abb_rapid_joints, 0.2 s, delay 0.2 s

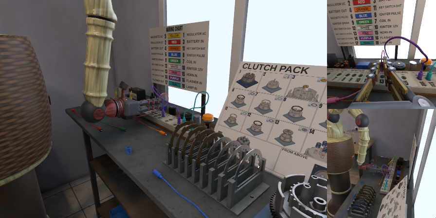R joints 15 48 75 69 160 94 -4, 586 -54 93, 99 8 -12, 8 -100 1, 11. Torso joints 419. Camera 104 -704 330, 59 74 -31, 77 -63 -3
MoveAbsJ [15.5,48.4,74.7,68.5,159.9,94.1,-4.5], vmax, fine, tool0;
g_MoveTo 11.2;
Set_torso [418.8];

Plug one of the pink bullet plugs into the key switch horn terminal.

MoveAbsJ [15.6,48.6,74.7,68.4,159.8,94.1,-4.5], vmax, fine, tool0;
g_MoveTo 0.3;
